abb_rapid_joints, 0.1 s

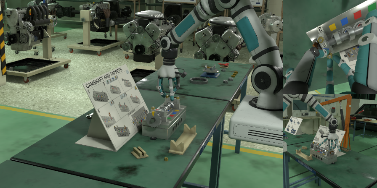R joints 25 29 101 0 50 -38, 549 -229 132, 0 0 -100, 97 22 0, 18, tips 0 -17 147, 113 -37 129, 10 14 147, -10 14 147, -113 -37 129. Torso joints 658. Base. Camera -54 1502 674, 38 -88 -29, -92 -40 3
MoveAbsJ [25.2,28.8,101.4,0.2,49.6,-38.2], vmax, fine, tool0;
g_MoveTo 18.4;
Set_thumb [0.0,-17.3,147.0];
Set_index [112.8,-36.5,129.2];
Set_middle [10.4,13.8,146.6];
Set_ring [-9.9,13.9,146.5];
Set_little [-113.2,-36.5,128.9];
Set_torso [658.4];
Set_base [0.0,0.0,0.0];

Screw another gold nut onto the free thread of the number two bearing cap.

MoveAbsJ [25.2,28.8,101.4,0.2,49.8,-64.2], vmax, fine, tool0;
g_MoveTo 18.6;
Set_index [112.7,-36.5,129.5];
Set_middle [10.8,14.2,146.7];
Set_ring [-10.3,13.4,146.5];
Set_little [-112.4,-36.5,129.0];
